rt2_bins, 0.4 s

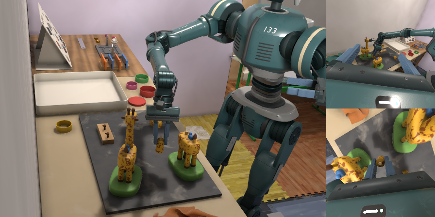R 548 16 133, 20 28 -94, 83 -55 1, 23. L 299 296 403, 55 -83 -7, -83 -54 -13, 110. Base. Camera 1291 849 845, -59 -66 -46, -78 63 9

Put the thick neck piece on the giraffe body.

0 80 130 181 129 128 141 254 128 128 128 128 128 128 0 128 128 128
